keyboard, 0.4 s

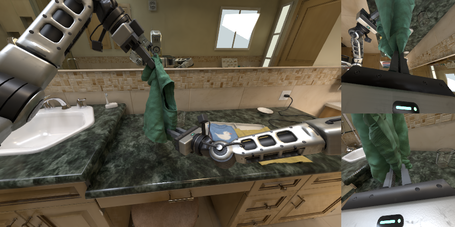R 6 285 389, -67 14 73, 74 0 67, 16. L -63 37 424, 60 77 23, -10 -21 97, 2. Base. Head -4 28. Camera 462, 0 47 88, 100 0 0

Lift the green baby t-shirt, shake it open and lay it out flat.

R> x13 L> x2
